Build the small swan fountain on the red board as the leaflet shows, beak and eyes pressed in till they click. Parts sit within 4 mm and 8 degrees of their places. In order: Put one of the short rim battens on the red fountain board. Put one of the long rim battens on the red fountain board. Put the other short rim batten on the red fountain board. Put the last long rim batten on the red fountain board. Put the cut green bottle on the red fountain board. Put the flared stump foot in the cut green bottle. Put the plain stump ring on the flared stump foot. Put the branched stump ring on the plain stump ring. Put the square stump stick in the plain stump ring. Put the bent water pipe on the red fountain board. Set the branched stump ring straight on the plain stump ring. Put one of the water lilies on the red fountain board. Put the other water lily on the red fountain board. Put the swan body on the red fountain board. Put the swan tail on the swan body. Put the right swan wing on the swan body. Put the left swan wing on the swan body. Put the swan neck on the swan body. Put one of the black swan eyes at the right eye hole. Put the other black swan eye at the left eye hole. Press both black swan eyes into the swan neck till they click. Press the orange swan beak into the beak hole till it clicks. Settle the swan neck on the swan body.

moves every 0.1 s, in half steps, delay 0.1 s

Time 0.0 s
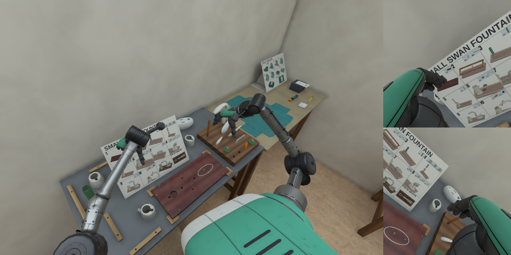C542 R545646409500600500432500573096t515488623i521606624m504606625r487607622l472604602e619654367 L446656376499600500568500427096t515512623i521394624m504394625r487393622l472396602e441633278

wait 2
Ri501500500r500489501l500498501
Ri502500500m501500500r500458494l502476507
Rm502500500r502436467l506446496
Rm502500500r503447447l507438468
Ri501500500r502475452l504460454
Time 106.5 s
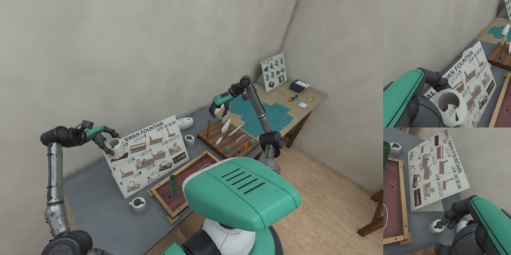C542 R542654445501600499400500495031t515523625i523569625m506570625r490540566l479539560e607666411 L428646378552585503504501400065t515496625i524417626m507414625r490458556l478458551e426646283

L584524490500538498500e498516506
L584528490498538498500t500487500m500506500r500499499
L586526490500538498500
L586534488500536500500
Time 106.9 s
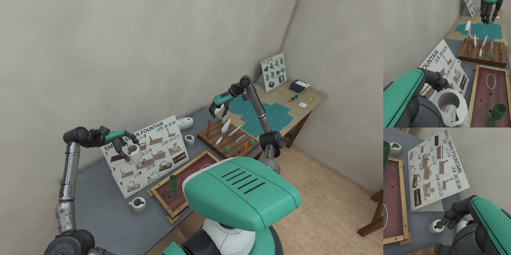C542 R542654445501600499400500495031t515523625i523569625m506570625r490540566l479539560e607666411 L446651375551585487475500403065t515496625i524417626m507414625r490458556l478458551e426649284

L584534488500536500500
L584538490500538498500
L584538490500538498500e505516524
L584538488500536500500
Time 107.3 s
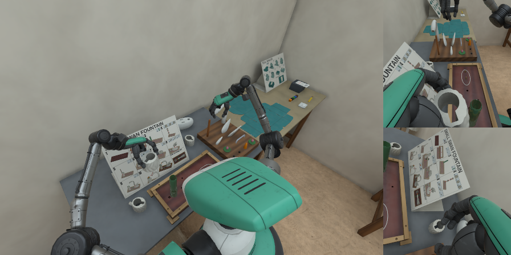C542 R543654445501600499400501495031t515523625i523569625m506570625r490540566l479539560e607666411 L464660372545585474449500414065t514496625i524417626m507414626r490457556l478458551e426655288

L584538488500536500500
L582540490500536500500
L564546492500528500500
L534554495500514500500
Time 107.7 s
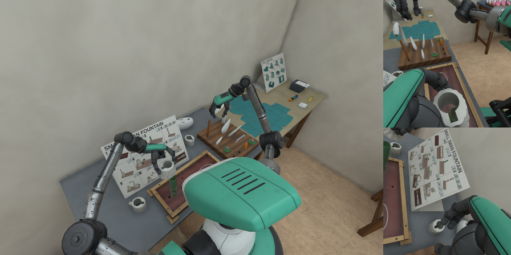C542 R543654445501600499400500495031t515523625i523569625m506570625r490540566l479539560e607666411 L482669369536585462428500431065t514496625i524417626m507414626r490457556l478458551e428658295

L510544498500504498500e498518496
L500522498
L500504498500500500500
hold
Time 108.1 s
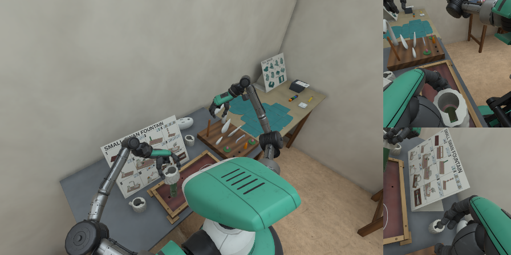C542 R542654445501600499400501495031t515523625i523569625m506570625r490540566l479539560e607666411 L484676368535585461425500433065t514496625i524417626m507414626r490457556l478458551e428662296

hold
Lt502488500i499507500m500507499l501501501
hold
hold
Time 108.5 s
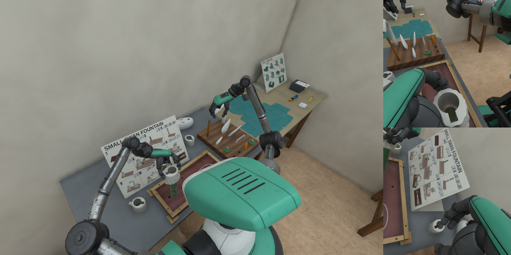C542 R543654445501600499400500495031t515523625i523569625m506570625r490540566l479539560e607666411 L484676368535585461425500433065t515496625i524417626m507414626r490457556l479459551e428662296

Lt501487500i499506499l501501501
hold
Ll501501501
hold
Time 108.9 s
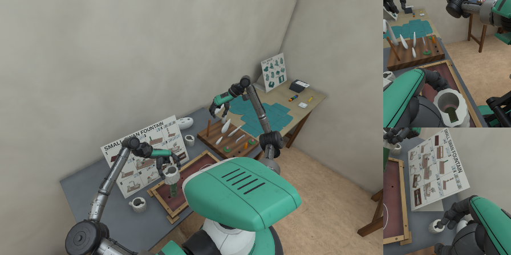C542 R543654445501600499400500495031t515523625i523569625m506570625r490540566l479539560e607666411 L484676368535585461425500433065t515496625i524417625m507414626r490457556l479460552e428662296

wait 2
L502498498502500502500
L502500498504500504500
L502502498506498504500
L502504498
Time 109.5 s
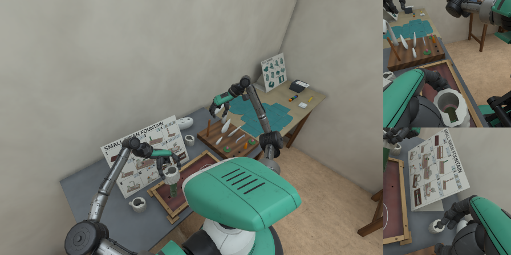C542 R543654445501600499400500495031t515523625i523569625m506570625r490540566l479539560e607666411 L485676368534586462425500433065t515496625i524417625m507414626r490457556l479461552e428662296

L502508498502500502500
L502512500
L500514500
L500516500
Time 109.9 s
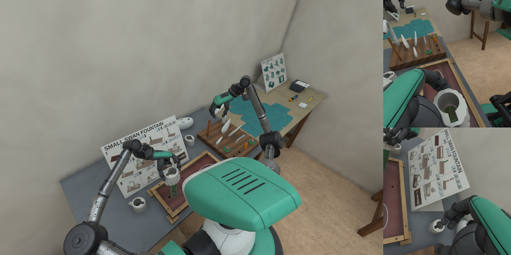C542 R543654445501600499400500495031t515523625i523569625m506570625r490540566l479539560e607666411 L485679368533587464426500433065t515496625i524417625m507414626r490457556l479461552e427663295

L500526498
L500538498
L500548500
L500554500e498520492
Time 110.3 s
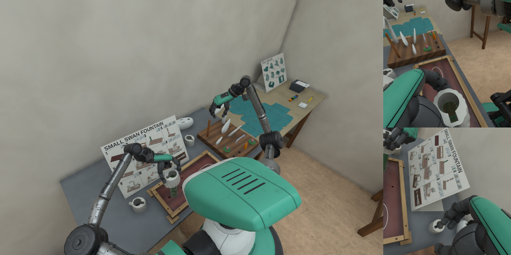C542 R543654445501600499400500495031t515523625i523569625m506570625r490540566l479539560e607666411 L485685368533587464426500433065t515496625i524417625m507414626r490457556l479461552e427666294

L500558500e498520490
L500560500e500524492
L500558498e502524492
L500558498e502524492
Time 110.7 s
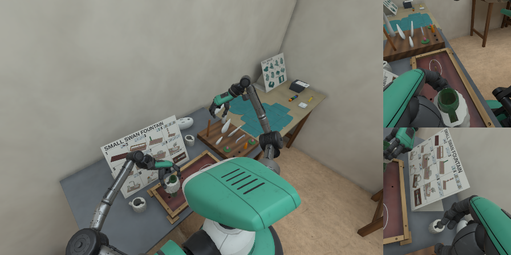C542 R543654445501600499400500495031t515523625i523569625m506570625r490540566l479539560e607666411 L485697368533587464426500433065t515496625i524417625m507414626r490457556l479461552e427671292

L500558500e502524494
L500558500e502524496
L500546500
L500534500
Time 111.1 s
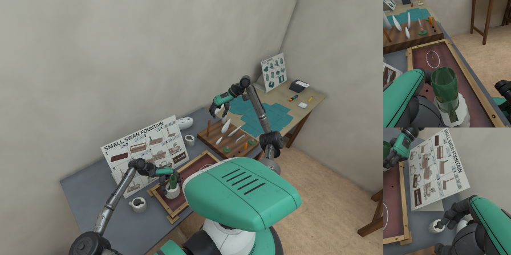C542 R543655445501600499400501495031t515523625i523569625m506570625r490540566l479539560e607666411 L485711368533587464426500433065t515496625i524417625m507414626r490457556l479461552e427676291

L500526498
L500520498
L500510498
hold
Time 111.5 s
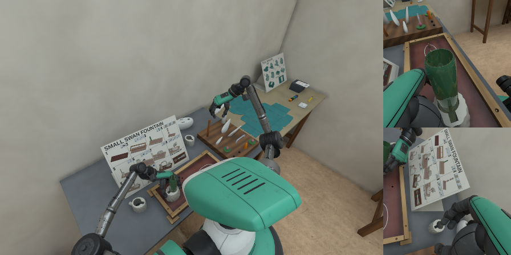C542 R543654445501600499400500495031t515523625i523569625m506570625r490540566l479539560e607666411 L485717368533587464426500433065t515496625i524417625m507414626r490457556l479461552e428679290

hold
L500500500t500493500i500503500m500503500l500501501
Lt500501500i500501500m500501500l500500501
Li500499500m500499500l500499500
Lt500501500i500498500m500498500l500499500
Lt500502500i500497500m500497500
Lt500502500i500497500m500497500
Lt500506500i500490500m500493500r500502504l501501502
Lt500504500l501501504
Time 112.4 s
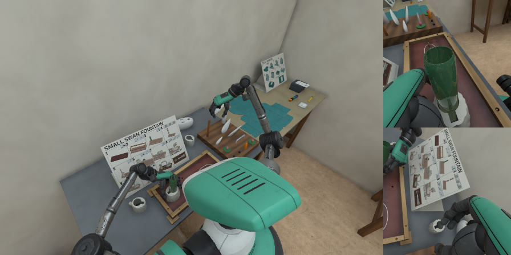C542 R543654445501600499400501495031t515523625i523569625m506570625r490540566l479539560e607666411 L485717368533587464426500433073t515500625i524413625m507410626r490457556l478460553e428679290

Lt500502500r500502507l500501503
Lt500499500r500501505l500500502
Lr500501504l500500502
Lt500499500
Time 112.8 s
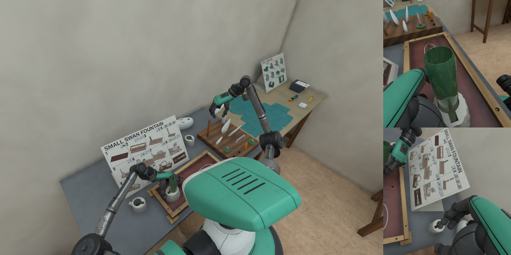C542 R543654445501600499400500495031t515523625i523569625m506570625r490540566l479539560e607666411 L485717368533587464426500433082t515502625i524405625m507405626r490460563l478461556e428679290

Lr500500502
L500498500r500500502l501500502
L496488504
L490470512
L484456516
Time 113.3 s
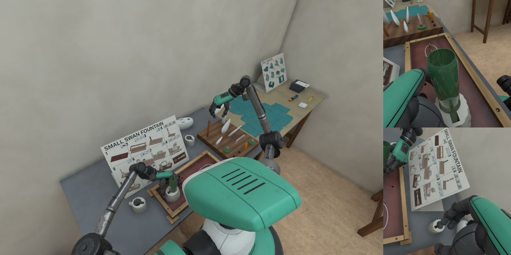C542 R543654445501600499400500495031t515523625i523569625m506570625r490540566l478539560e607666411 L484716369533587464426501433082t515502625i524405625m507405626r490460566l479461559e428679291

L482452518
L480452519e502474518
L481450521500498500500e502472518
L475448523500490500500e498474508
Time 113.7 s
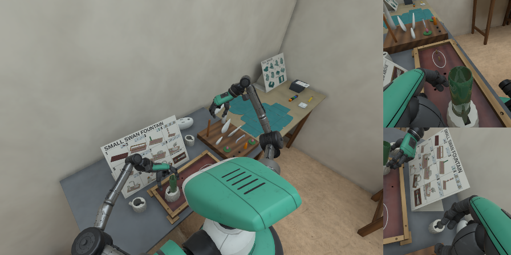C542 R543654445501600499400500495031t515523625i523569625m506570625r490540566l479539560e607666411 L480705373533587464426500433082t515502625i524405625m507405626r490460566l479461559e428675294

L469452521500478502500
L462458517500468504500
L462464515500464504500
L462468513500462502500
